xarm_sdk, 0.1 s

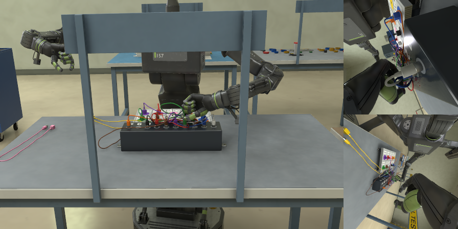R 393 -369 272, 65 57 -50, -65 76 1, 13, tips 15 27 124, 15 66 125, 6 43 74, -10 40 66, -22 39 59. L 480 131 112, 48 -77 -43, 85 53 1, 0, tips 17 -37 105, 19 -52 106, 7 -45 63, -10 -42 56, -22 -41 51. Base. Camera 1687 394 530, -92 -23 -31, -23 97 -2
right.set_servo_cartesian([393.3, -368.7, 271.6, 178.7, 59.7, -140.5])
right.set_gripper_position(114)
right.move_thumb(15.1, 27.1, 124.4)
right.move_index(15.3, 66.4, 125.1)
right.move_middle(6.5, 43.5, 74.4)
right.move_ring(-9.6, 39.9, 66.5)
right.move_little(-21.7, 39.1, 59.2)
left.set_servo_cartesian([480.5, 130.8, 112.3, 178.4, 64.8, 120.5])
left.set_gripper_position(0)
left.move_thumb(16.8, -37.2, 105.3)
left.move_index(19.3, -51.5, 106.5)
left.move_middle(6.7, -44.9, 62.6)
left.move_ring(-10.0, -42.0, 56.3)
left.move_little(-21.8, -41.2, 51.1)
base.move(0.0, 0.0, 0.0)

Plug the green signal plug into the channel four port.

right.set_servo_cartesian([394.7, -368.0, 271.4, 178.5, 59.5, -140.6])
right.set_gripper_position(113)
right.move_thumb(15.1, 27.4, 124.3)
right.move_index(15.1, 66.1, 125.1)
right.move_middle(6.3, 43.7, 73.9)
right.move_ring(-9.5, 39.9, 66.5)
right.move_little(-21.5, 39.1, 59.3)
left.set_servo_cartesian([478.2, 134.8, 92.0, 179.5, 63.6, 121.4])
left.move_thumb(19.0, -48.6, 99.4)
left.move_index(21.4, -40.7, 100.0)
left.move_middle(6.7, -44.4, 63.2)
left.move_ring(-10.3, -41.8, 56.6)
left.move_little(-21.1, -40.5, 51.7)
base.move(-0.1, 0.1, 0.0)
